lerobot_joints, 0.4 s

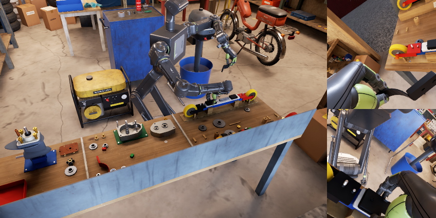R joints 65 31 -72 76 106 -95 -97, 433 -128 97, -3 0 -100, -78 63 3, 37, tips 15 19 124, 24 71 126, 6 71 125, -10 43 56, -22 42 51. L joints 100 66 -101 130 57 -70 71, 439 231 223, 0 -1 -100, -100 1 0, 0, tips 15 -42 125, 24 -53 126, 7 -54 125, -10 -43 56, -22 -41 51. Torso joints 440. Base. Camera 741 -1437 1089, -36 68 -64, 88 48 1
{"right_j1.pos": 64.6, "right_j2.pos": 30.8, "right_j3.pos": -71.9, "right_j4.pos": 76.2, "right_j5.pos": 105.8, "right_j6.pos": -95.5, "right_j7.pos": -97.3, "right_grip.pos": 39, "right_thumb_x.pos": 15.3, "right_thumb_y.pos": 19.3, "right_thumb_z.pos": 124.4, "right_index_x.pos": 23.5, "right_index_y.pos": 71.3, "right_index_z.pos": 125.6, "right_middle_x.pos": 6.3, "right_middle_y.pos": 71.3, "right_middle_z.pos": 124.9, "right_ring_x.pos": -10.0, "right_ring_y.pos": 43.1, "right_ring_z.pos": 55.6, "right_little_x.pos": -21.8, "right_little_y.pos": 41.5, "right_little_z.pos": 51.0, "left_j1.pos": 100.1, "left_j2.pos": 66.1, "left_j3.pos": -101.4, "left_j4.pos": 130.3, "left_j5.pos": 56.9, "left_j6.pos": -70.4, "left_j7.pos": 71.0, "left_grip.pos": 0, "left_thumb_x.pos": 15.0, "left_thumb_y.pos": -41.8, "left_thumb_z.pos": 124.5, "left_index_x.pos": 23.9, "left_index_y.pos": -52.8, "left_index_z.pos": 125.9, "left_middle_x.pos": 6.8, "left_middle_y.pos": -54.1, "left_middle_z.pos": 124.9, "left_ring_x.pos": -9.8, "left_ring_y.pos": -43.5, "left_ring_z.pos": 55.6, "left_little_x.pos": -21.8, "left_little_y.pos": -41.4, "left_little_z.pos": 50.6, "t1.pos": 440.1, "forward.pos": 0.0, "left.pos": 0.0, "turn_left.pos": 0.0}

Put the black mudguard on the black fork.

{"right_j1.pos": 64.0, "right_j2.pos": 30.6, "right_j3.pos": -72.0, "right_j4.pos": 75.6, "right_j5.pos": 105.5, "right_j6.pos": -95.1, "right_j7.pos": -98.0, "right_grip.pos": 22, "right_thumb_x.pos": 17.9, "right_thumb_y.pos": 60.2, "right_thumb_z.pos": 109.2, "right_index_x.pos": 21.5, "right_index_y.pos": 50.2, "right_index_z.pos": 119.6, "right_middle_x.pos": 5.3, "right_middle_y.pos": 51.2, "right_middle_z.pos": 116.9, "right_ring_x.pos": -9.9, "right_ring_y.pos": 43.1, "right_ring_z.pos": 56.7, "right_little_x.pos": -21.2, "right_little_y.pos": 41.1, "right_little_z.pos": 51.8, "left_j1.pos": 100.1, "left_j2.pos": 66.1, "left_j3.pos": -101.4, "left_j4.pos": 130.3, "left_j5.pos": 56.9, "left_j6.pos": -70.4, "left_j7.pos": 71.0, "left_grip.pos": 0, "left_thumb_x.pos": 18.0, "left_thumb_y.pos": -58.1, "left_thumb_z.pos": 118.3, "left_index_x.pos": 21.3, "left_index_y.pos": -43.6, "left_index_z.pos": 121.7, "left_middle_x.pos": 5.3, "left_middle_y.pos": -47.0, "left_middle_z.pos": 121.0, "left_ring_x.pos": -9.9, "left_ring_y.pos": -42.8, "left_ring_z.pos": 55.8, "left_little_x.pos": -21.4, "left_little_y.pos": -41.4, "left_little_z.pos": 50.7, "t1.pos": 440.1, "forward.pos": 0.0, "left.pos": 0.0, "turn_left.pos": 0.0}
